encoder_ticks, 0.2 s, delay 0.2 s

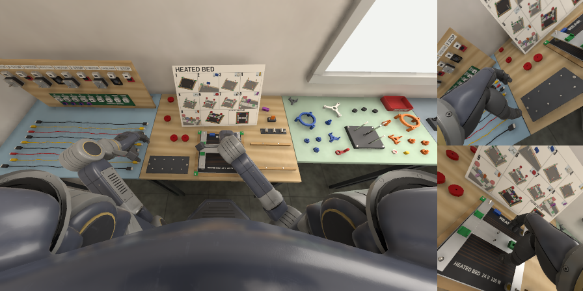R joints -6 2 -35 107 -22 -80 40, 401 -21 74, 0 1 -100, 100 -1 0, 67, tips 15 5 124, 24 87 125, 6 88 125, -10 40 66, -21 40 59. L joints -10 -3 49 124 28 -93 -36, 355 321 132, 0 0 -100, -99 11 0, 73, tips 15 -4 125, 23 -91 126, 7 -93 125, -10 -40 66, -22 -40 59. Torso joints 664. Base. Head 0 63. Camera 96 1 685, 45 0 -89, 0 -100 0
1981,2076,1653,3269,1800,1134,2500,67,15,5,124,24,87,125,6,88,125,-10,40,66,-21,40,59,1934,2010,2606,3458,2364,990,1635,73,15,-4,125,23,-91,126,7,-93,125,-10,-40,66,-22,-40,59,664,0,0,2048,2047,2764

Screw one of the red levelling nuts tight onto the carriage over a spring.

2074,1946,1765,3431,1864,1156,2277,67,15,6,124,24,88,125,6,88,125,-10,40,66,-21,40,59,1898,2059,2566,3375,2332,1028,1589,54,15,-13,124,24,-81,126,7,-81,125,-10,-40,66,-21,-40,59,664,0,0,2048,2048,2763
